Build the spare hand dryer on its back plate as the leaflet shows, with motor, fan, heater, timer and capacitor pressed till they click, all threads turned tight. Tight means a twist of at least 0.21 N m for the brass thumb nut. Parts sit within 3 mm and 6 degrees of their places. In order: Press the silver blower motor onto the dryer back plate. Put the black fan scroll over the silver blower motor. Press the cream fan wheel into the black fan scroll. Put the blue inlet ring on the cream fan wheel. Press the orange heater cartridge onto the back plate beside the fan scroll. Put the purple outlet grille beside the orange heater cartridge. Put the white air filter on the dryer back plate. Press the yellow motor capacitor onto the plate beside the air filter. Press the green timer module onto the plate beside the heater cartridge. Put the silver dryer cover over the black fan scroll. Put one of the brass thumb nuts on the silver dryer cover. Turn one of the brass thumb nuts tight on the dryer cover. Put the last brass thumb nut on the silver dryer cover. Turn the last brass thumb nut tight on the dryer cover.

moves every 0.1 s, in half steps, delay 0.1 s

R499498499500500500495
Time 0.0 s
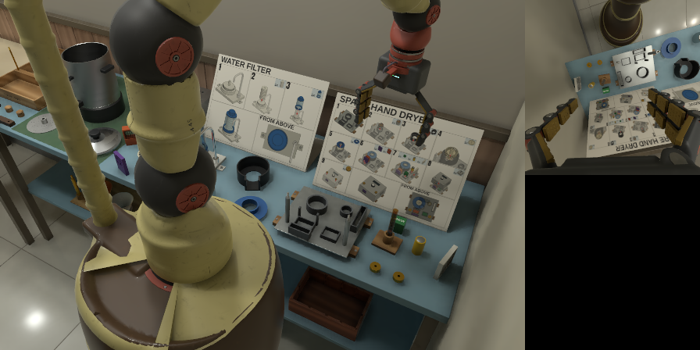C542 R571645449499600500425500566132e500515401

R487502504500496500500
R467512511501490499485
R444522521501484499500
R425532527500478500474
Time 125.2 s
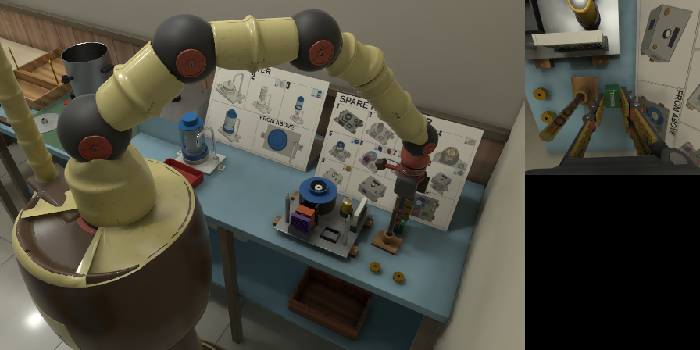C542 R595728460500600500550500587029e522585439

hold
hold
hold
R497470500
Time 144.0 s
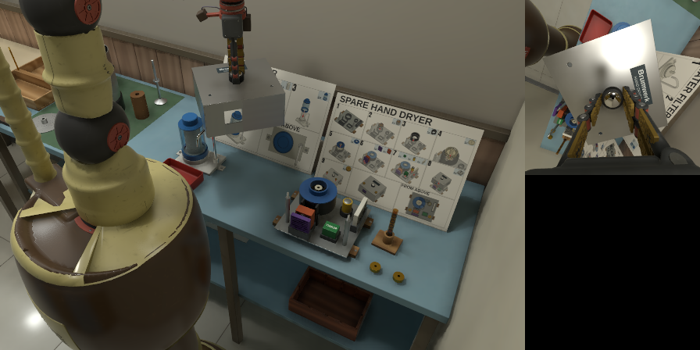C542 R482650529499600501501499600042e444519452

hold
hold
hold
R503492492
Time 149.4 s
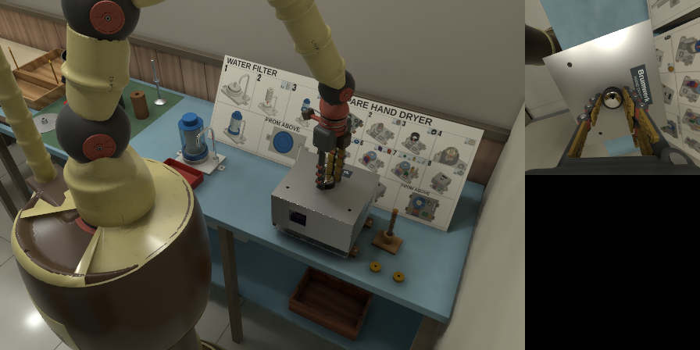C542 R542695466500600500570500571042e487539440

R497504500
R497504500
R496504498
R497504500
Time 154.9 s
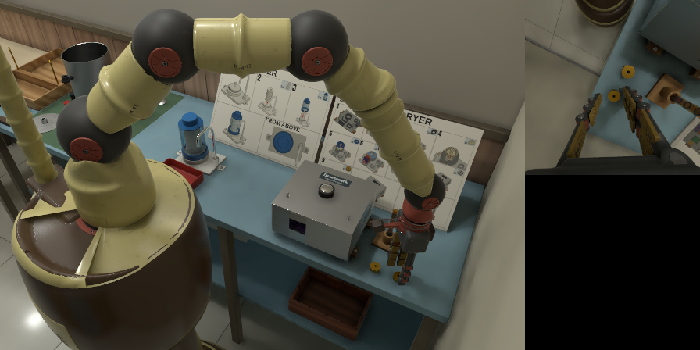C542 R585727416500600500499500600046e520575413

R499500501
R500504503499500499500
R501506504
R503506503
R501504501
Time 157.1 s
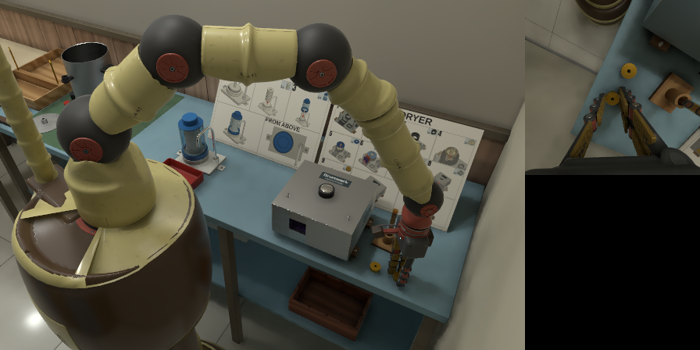C542 R586734417500600500499500600027e522581414

hold
hold
hold
R497470500
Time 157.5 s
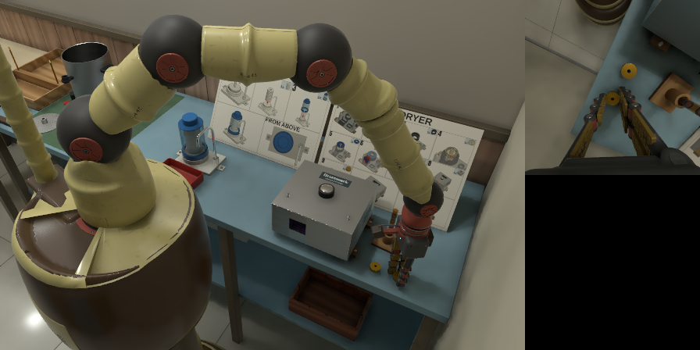C542 R586734417500600500499500600026e522581414

R497442500
R497416500
R491408502500496500500
R487410509500490500500
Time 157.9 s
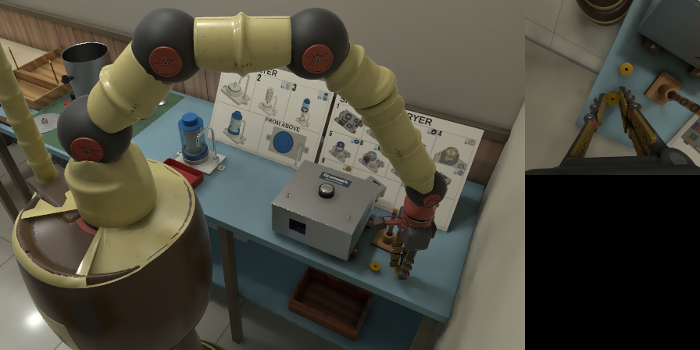C542 R586722417501600500499500600026e517569414

R479424516500482503500
R470442521500474503500
R463454528500468500500
R459462532500464500500
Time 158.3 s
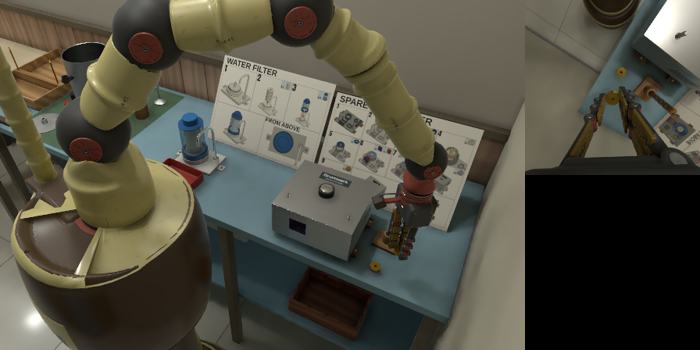C542 R582708420500600500487500599026e513560415

R459462532500462500500
R457462530500462503500
R457462530500464503500
R457464530500464500500
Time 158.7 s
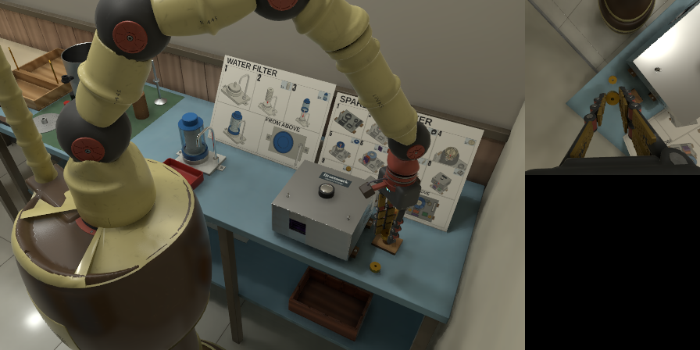C542 R574701426501600500460500592026e506551419

R459464532500462500500
R459462532500462500500
R460462530501464501500
R457464530500464503500
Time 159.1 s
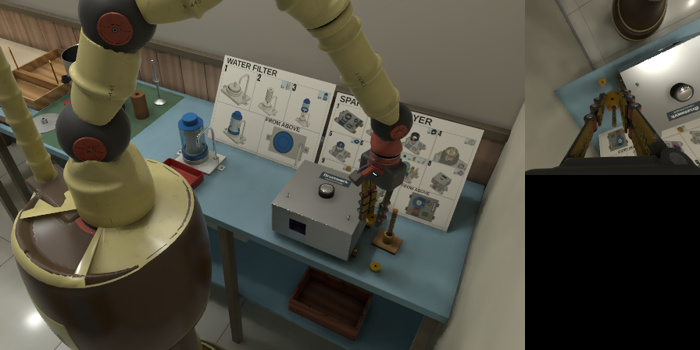C542 R565694433501600500437501577026e498543422

R459464529500464503500
R463470528500466500500
R467482524500472500500
R476508516500482500500
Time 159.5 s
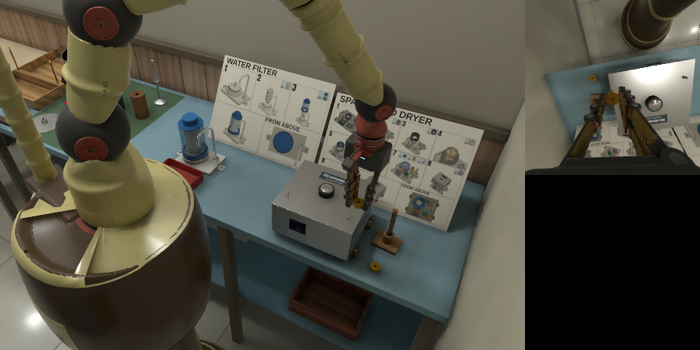C542 R556687440501600500417501556026e490536425

R487530509501490501500
R494540503
R497536500
R496526498
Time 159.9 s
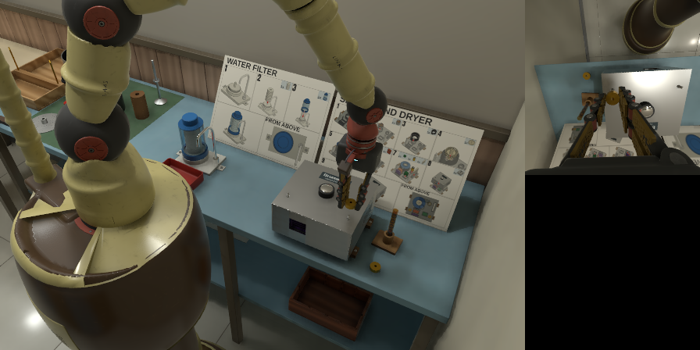C542 R554692442499600500413499550026e493539427

R494514500
hold
hold
hold
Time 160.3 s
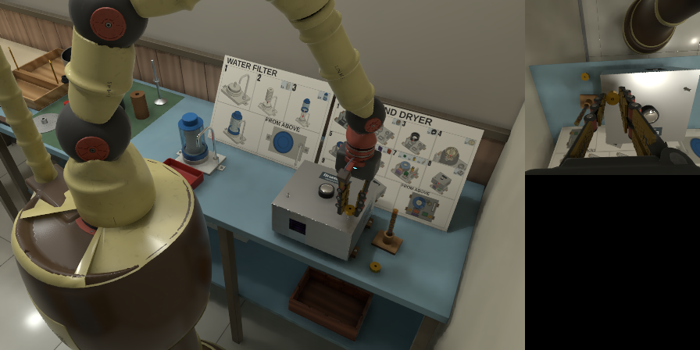C542 R554697442500600501414500550026e495542427

R497498500
hold
hold
hold
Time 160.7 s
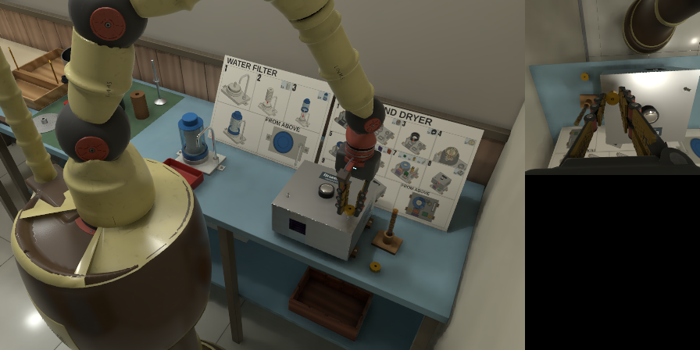C542 R554697442500600501414500550026e495542427

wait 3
R497498500
R497500500
R497504500
R497508500
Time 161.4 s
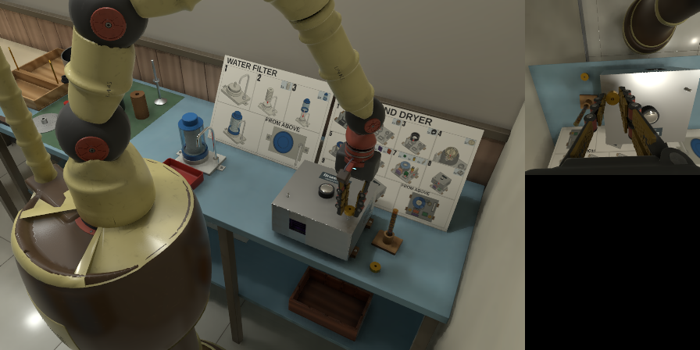C542 R554698442500600501414500550026e495543427

R497508500
R497508500
R497508500
R496508498
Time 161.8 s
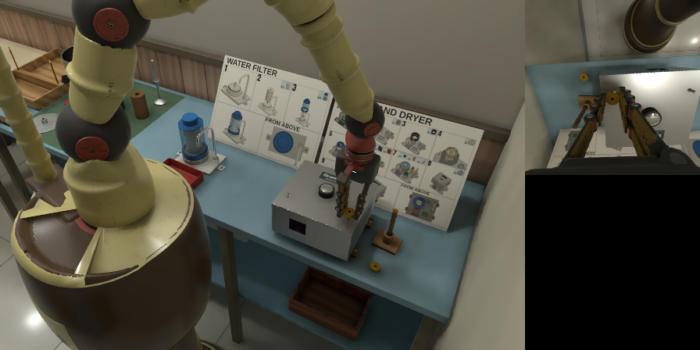C542 R554700442500600501414500550026e496544427

R496506498
R496506498
R496508498
R496510498
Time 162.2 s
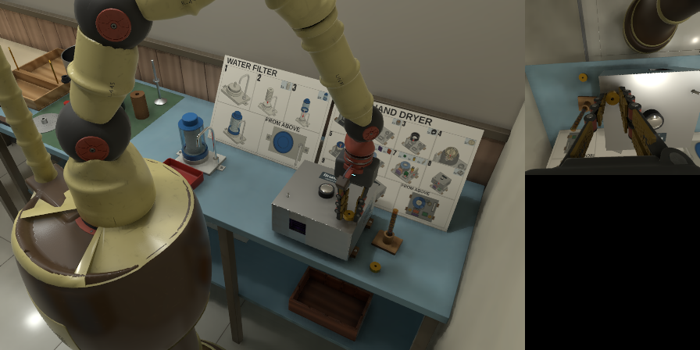C542 R554702442500600501414500550026e497545428

R496496498
hold
hold
hold
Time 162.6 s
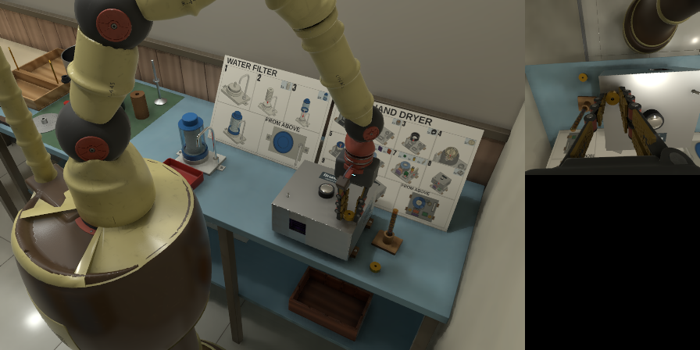C542 R554702442500600501414500550026e497545428

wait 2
R496496498500546500500
R496496498500592500500
R496496498500610500500
R496496498501612501500
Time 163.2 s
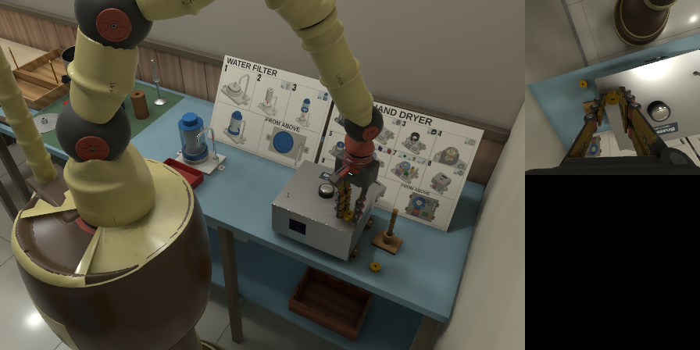C542 R554702442500600500434500575026e497545428

R496496498501614501500
R496496498501614501500
R496496498501614501500
R496496498501614501500
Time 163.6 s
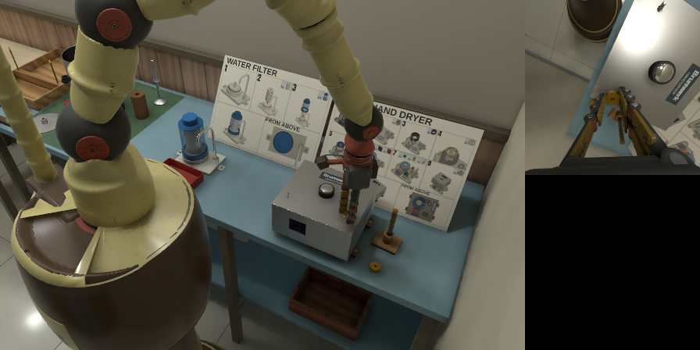C542 R554702442500600500521500598026e497545428

R496496498503614500500
R496496498503614500500
R496496498503614500500
R496496498500614500500
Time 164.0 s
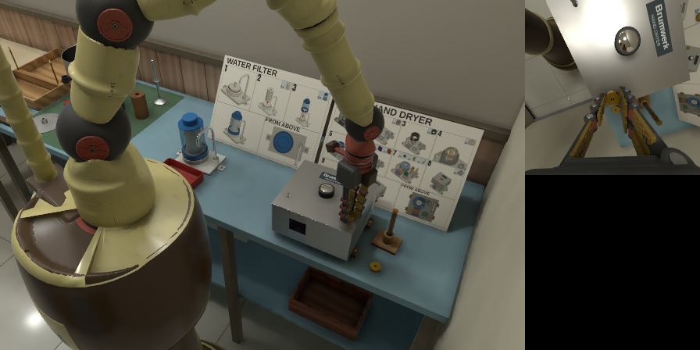C542 R554702442499600501587500550026e498545427

R496496498500614500500
R496496498500614500500
R496496498501614501500
R496496498501612501510
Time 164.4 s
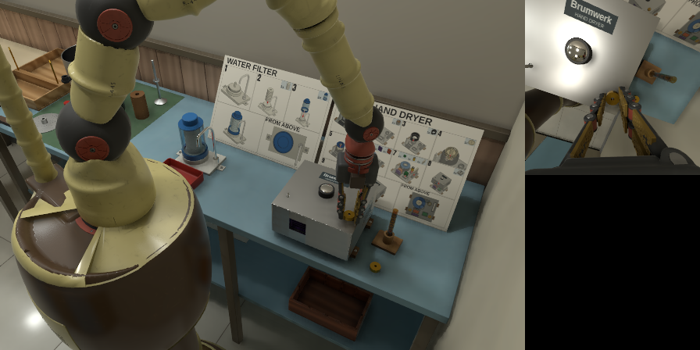C542 R554702442500600501595500469026e498545427

R496496498501612501500
R496496498501606501500
R496496498501568501500
hold
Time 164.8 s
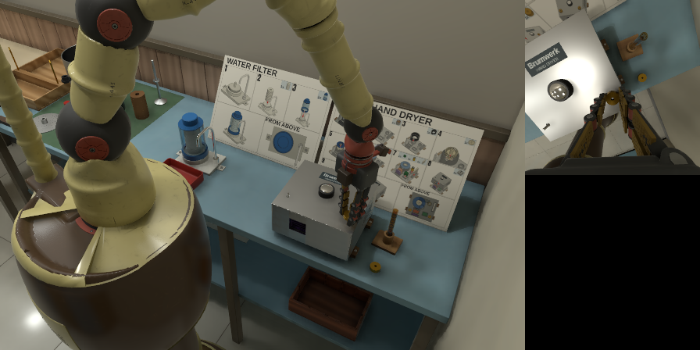C542 R554702442501600501547501412026e497545427

R496496498500504500500
hold
hold
hold
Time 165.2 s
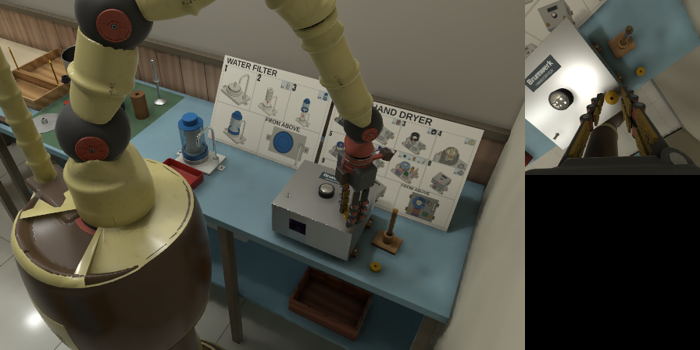C542 R554702441501600501542501409036e497545427

hold
hold
R497496500500454500500
R497496500499408499500
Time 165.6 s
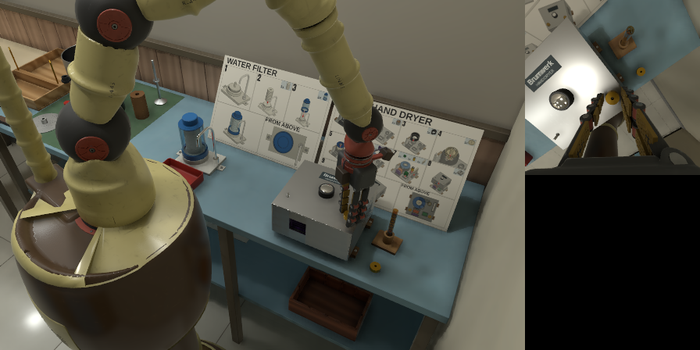C542 R554702442500600501546501411036e498545427

R497496500499390499500
R497496500499388499500
R497496500499388499500
R496496498499388499500
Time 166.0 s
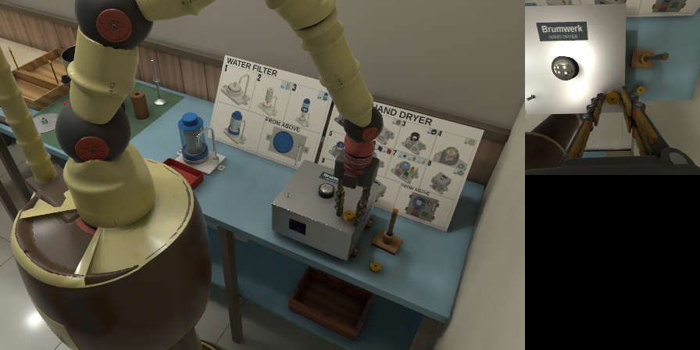C542 R554702442500600501593500462036e497545428

R496496498499388499500
R497496500499388499500
R497496500499388499500
R497496500499388499500
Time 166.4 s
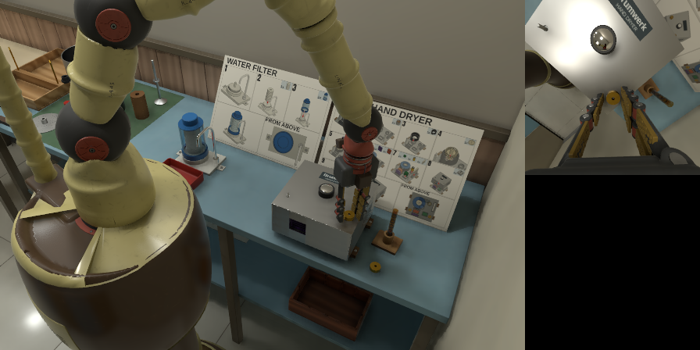C542 R554702442501600501585499552036e497545428

R499496499499388499500
R499496499499388499500
R497498500499388499500
R497498500499388499500
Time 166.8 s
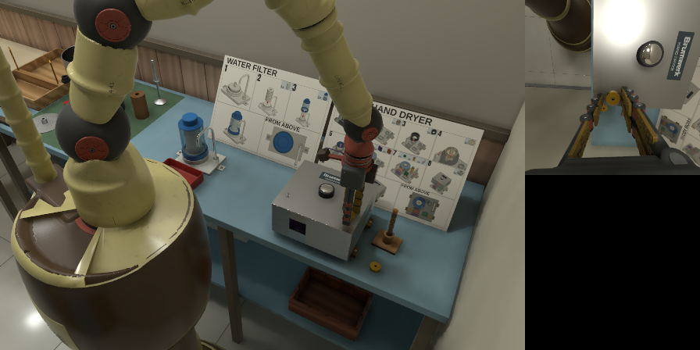C542 R554702442501600501519499598036e497545427

R497496500499388499500
R497496500499388499500
R497496500499388499500
R497496500499388499500
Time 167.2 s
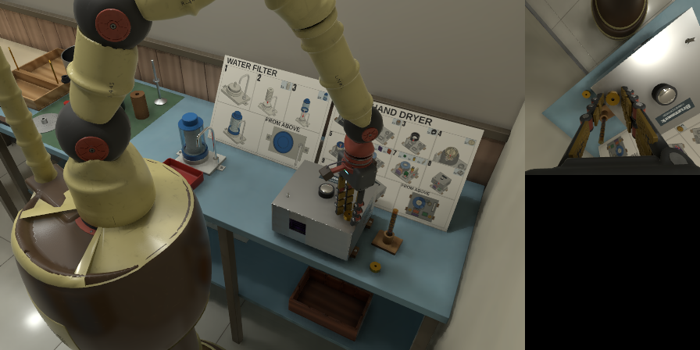C542 R554702442500600501440499580036e497545427

R497496500499388499500
R497496500499388499500
R497496500499388499500
R496496501499388499500
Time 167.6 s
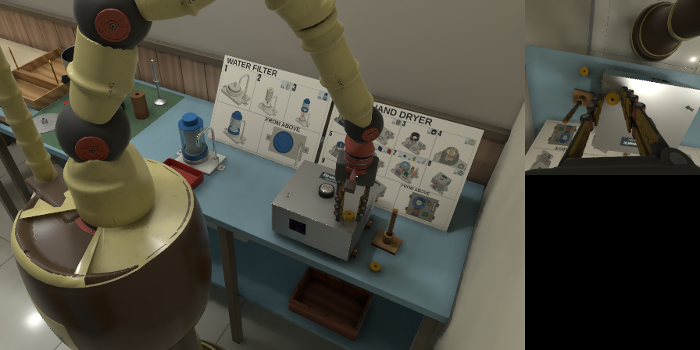C542 R554702442500600501402500520036e497545427

R496498501499388499500
R497498500500388497500
R497496500500388497500
R496496498499390499481
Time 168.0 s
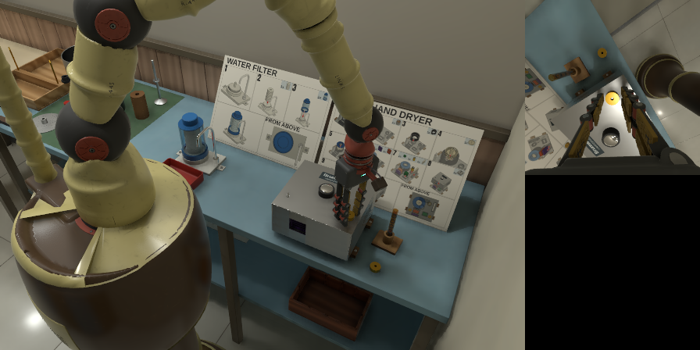C542 R554702442500600502426501433036e497545427

R496496498499388499500
R497496500499396499500
R497496500499434499500
hold
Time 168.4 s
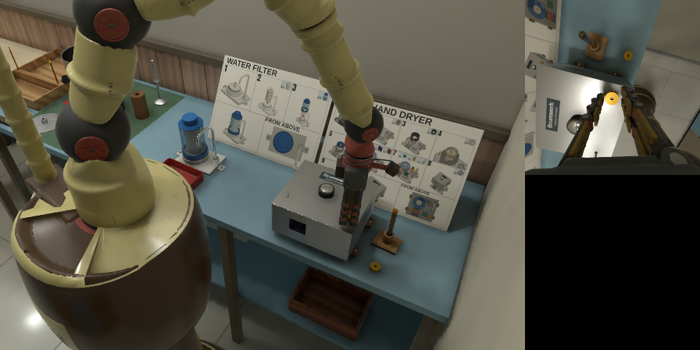C542 R554702442500600501493501400034e497546427

hold
R496496498500500500500
hold
hold
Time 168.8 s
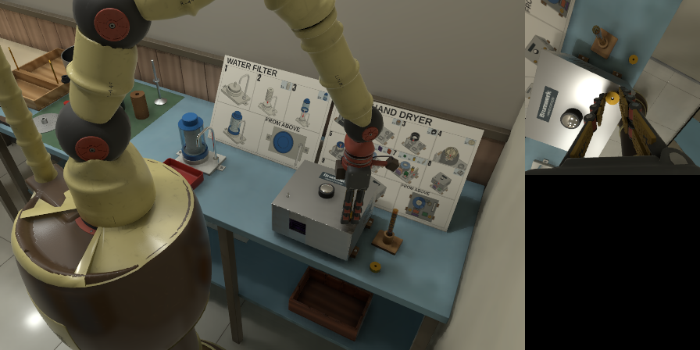C542 R554702442500600501497501400027e497546427

R496496498500546500500
R496496498501592501500
R497496497501612501500
R497496497501614501500
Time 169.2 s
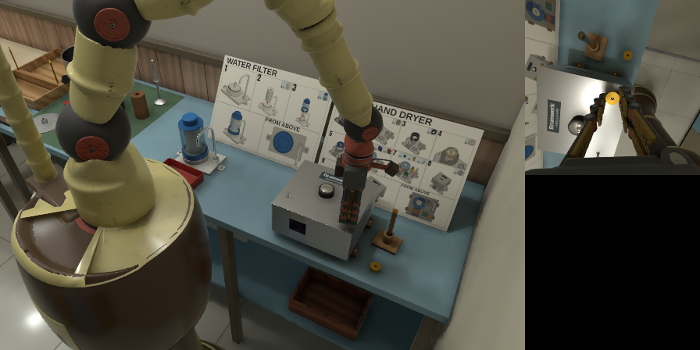C542 R554702442500600501466501406026e497545427

R497496497501614501500
R496496498501614501500
R496496498500616500500
R496496498500616500500
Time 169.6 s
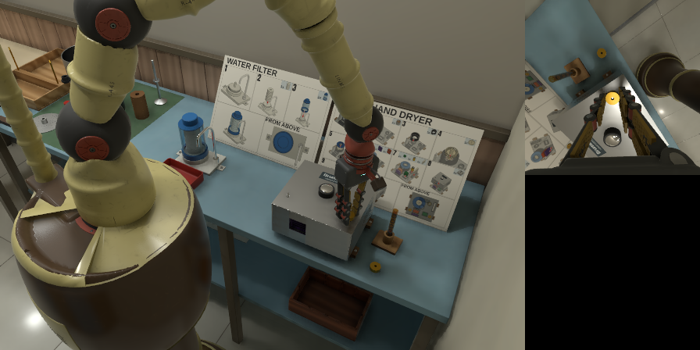C542 R554702442500600501404500471026e497545428

R496496498501614501500
R495496497501614501500
R495496497501614501500
R495496497501614501500
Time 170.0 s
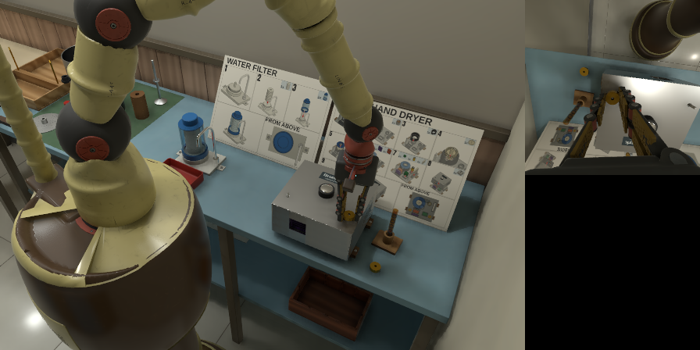C542 R554702442501600501415500552026e497545428

R495496497501614501500
R496496498501614501500
R496496498503614503500
R496496498503614503500
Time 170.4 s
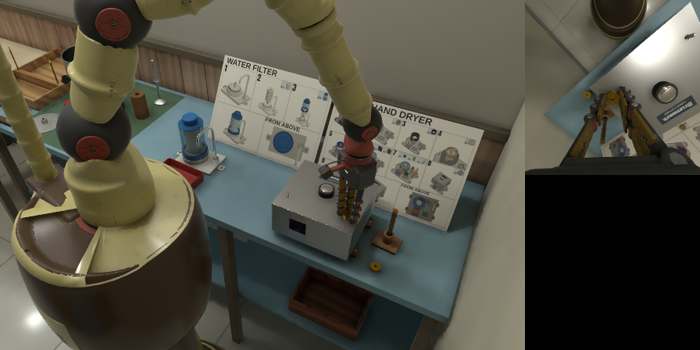C542 R554702442501600500471500596026e497545428

R496496498501614501500
R496496498501614501500
R496496498503616500500
R496496498503616500500
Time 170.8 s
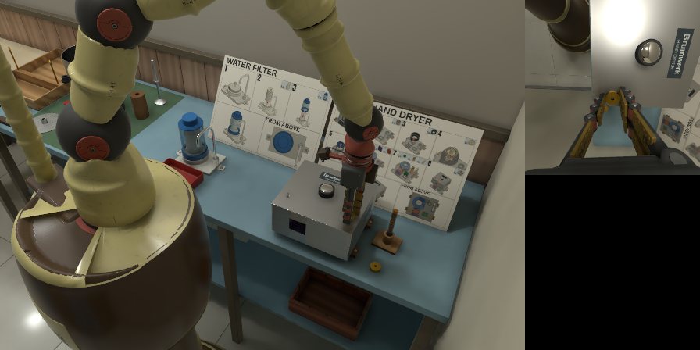C542 R554702442500600500551500586026e497545428

R496496498503614500500
R496496498503614500500
R496496498501614501500
R496496498501614501500
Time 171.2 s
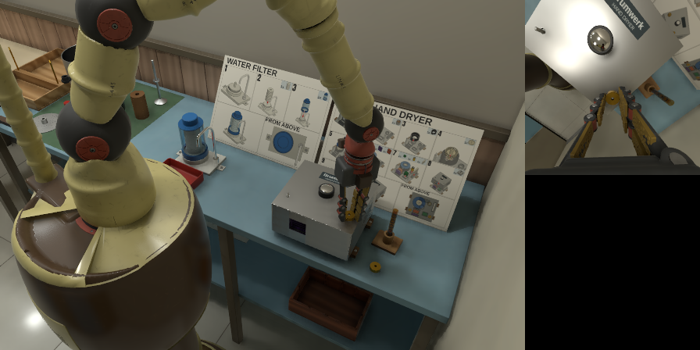C542 R554702442500600501600500510026e498545427

R496496498500614500500
R496496498501614501510
R496496498501614501500
R496496498501606501500
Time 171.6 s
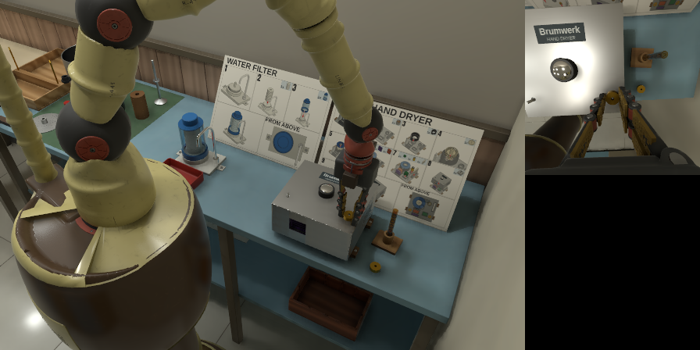C542 R554702442500600501574501433026e497545427

R497496500501568501500
R499496501500526500500
hold
hold
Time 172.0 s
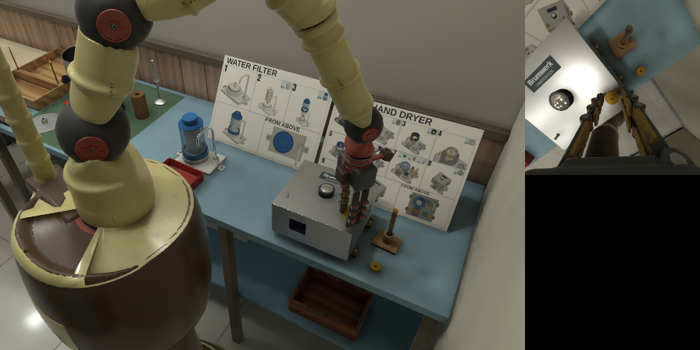C542 R554702442500600501541501409036e498545427

hold
hold
R496496498500454500500
R496496498499408499500
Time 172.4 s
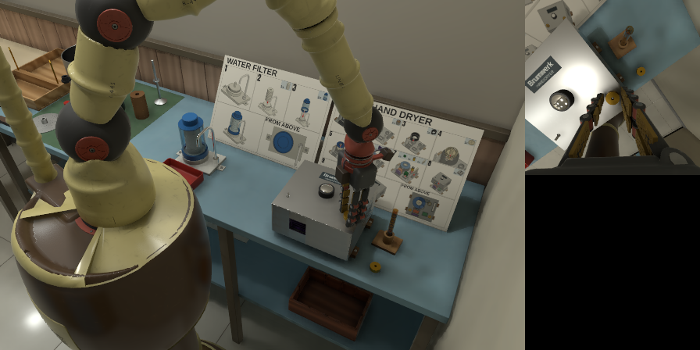C542 R554702442500600501545501410036e498545427

R497496500499388499500
R497496500499388499500
R497496500499388499500
R497496500499388499500
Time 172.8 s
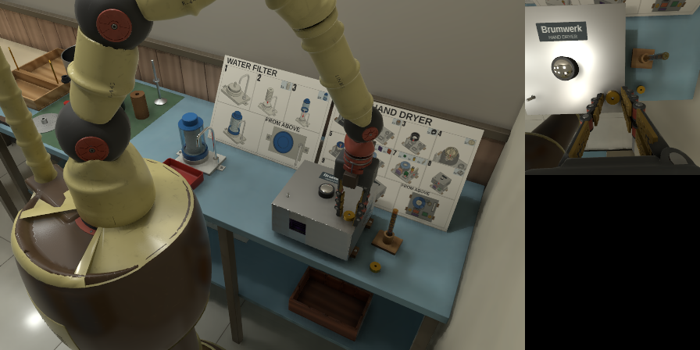C542 R554702442500600501596500471036e497545428

R497496500500388500500
R497496500500388500500
R499498499499388499500
R497498500499388499500
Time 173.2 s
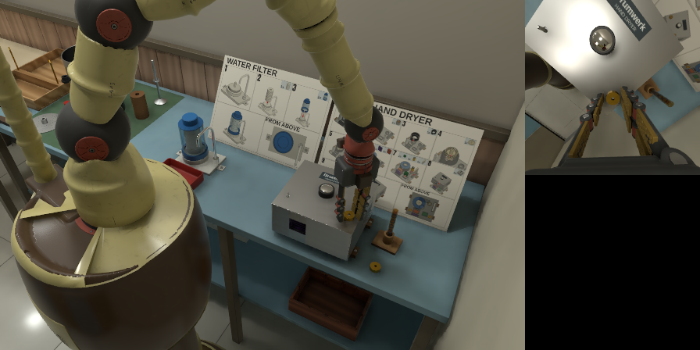C542 R554702442500600501586500551036e498545428

R497496500499388499500
R496496498499388499500
R496496498499388499500
R497496500499388499500
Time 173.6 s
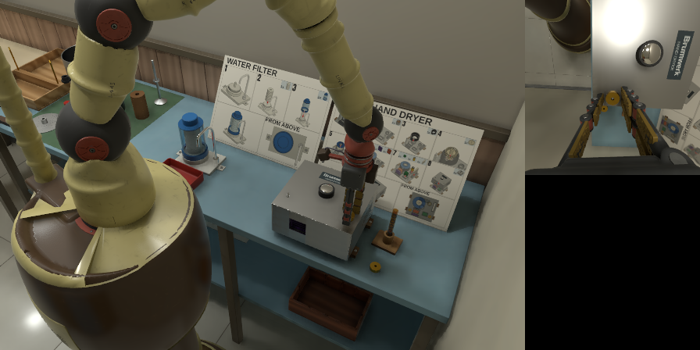C542 R554702442500600501520499598036e497545428

R497496500499388499500
R497496500500388500500
R497496500500388500500
R499496499499388499500
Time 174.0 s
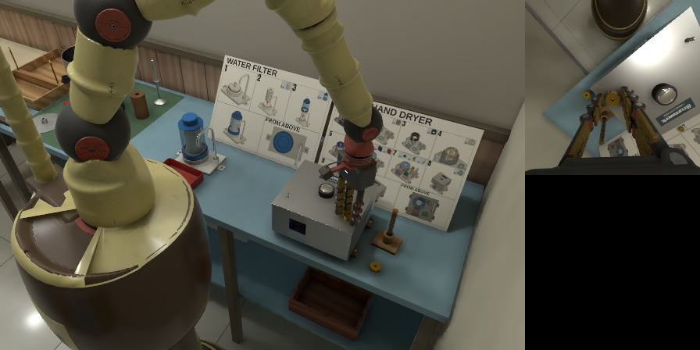C542 R554702442500600501441499581036e497545427

R497498500499388499500
R496496501500386497500
R497496500500386497500
R497496500499388499500
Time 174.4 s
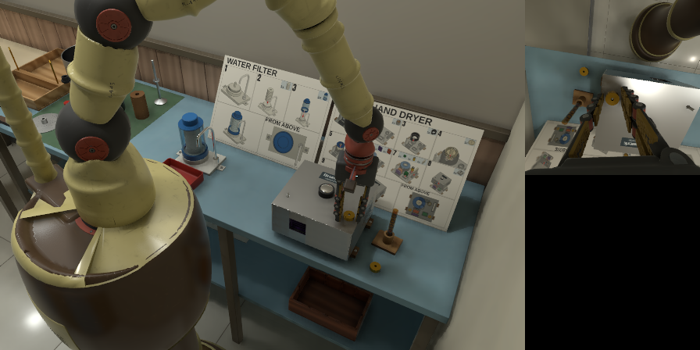C542 R554702442500600501401500510036e497545427

R497496500499388499500
R497496500499388499500
R497498500499388499500
R497498500499388499481
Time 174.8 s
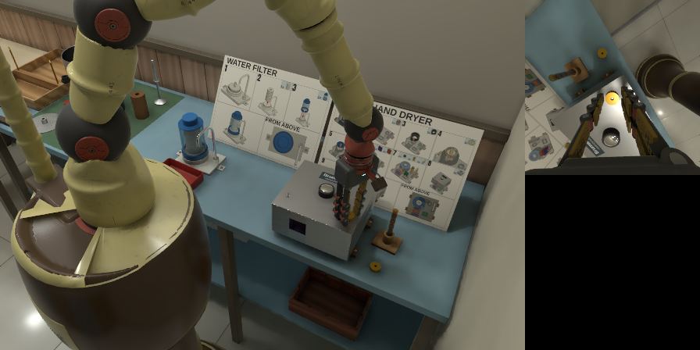C542 R554702442500600501425501433036e497546427

R496496498499388499500
R496496498499396499500
R497496500500434500500
hold
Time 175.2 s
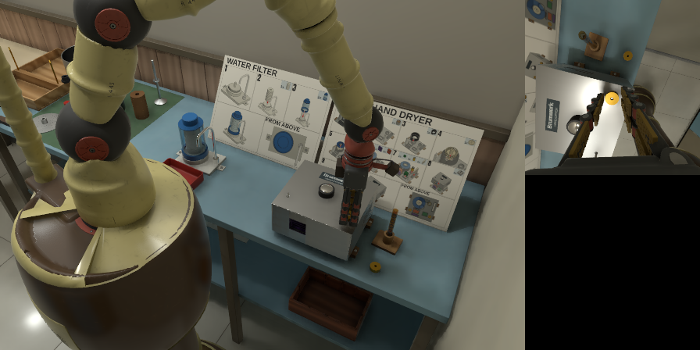C542 R554702442500600501493501400031e497546428

hold
R496496498
hold
hold
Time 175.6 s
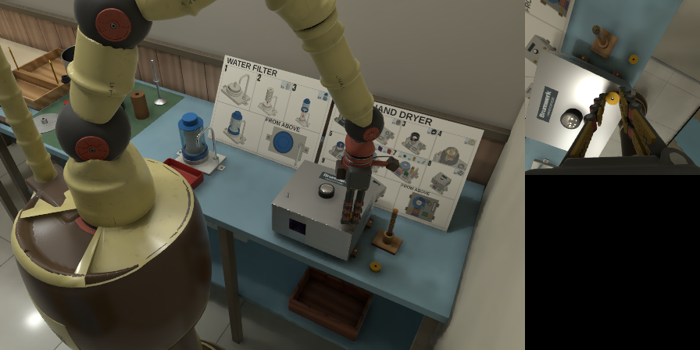C542 R554702442500600501497501400027e497546427

R496496498500546500500
R496496498500592500500
R496496498500612500500
R496496498500614500500
